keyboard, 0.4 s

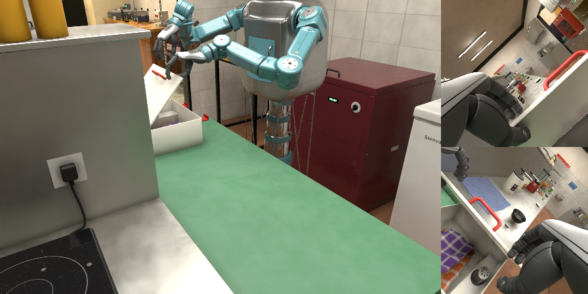R -242 283 1494, -6 100 -6, -76 -9 -65, 33, tips 15 23 124, 21 71 125, 4 71 125. L -186 318 1265, -53 82 -24, 74 58 34, 24, tips 15 -27 124, 21 -66 126, 4 -66 126. Base. Camera 601, -1 44 90, 100 3 0

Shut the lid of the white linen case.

R> d1 r33 s37 i2 e3 l2 x6 thumb 0 -1 0 middle 0 0 1 L> x1
